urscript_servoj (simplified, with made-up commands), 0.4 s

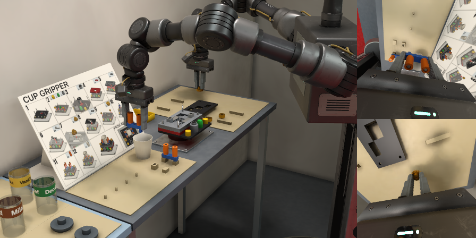R joints 116 54 -125 111 -72 9 86, 470 -403 69, 0 0 -100, 85 -53 0, 16. L joints 115 9 -133 59 -68 40 21, 661 218 150, 0 0 -100, 88 -47 0, 55. Torso joints 665. Base. Camera 455 1579 728, 5 -92 -38, -100 -5 0
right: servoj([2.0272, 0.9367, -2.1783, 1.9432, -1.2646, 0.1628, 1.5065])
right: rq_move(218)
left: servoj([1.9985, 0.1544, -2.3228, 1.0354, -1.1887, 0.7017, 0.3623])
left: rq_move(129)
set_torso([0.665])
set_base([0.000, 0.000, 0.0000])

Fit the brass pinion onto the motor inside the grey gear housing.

right: servoj([2.0058, 0.7110, -2.0784, 1.9761, -1.2486, 0.2160, 1.7563])
right: rq_move(232)
left: servoj([1.9992, 0.1560, -2.3212, 1.0383, -1.1886, 0.6999, 0.3636])
left: rq_move(142)
set_base([0.000, 0.000, -0.0001])
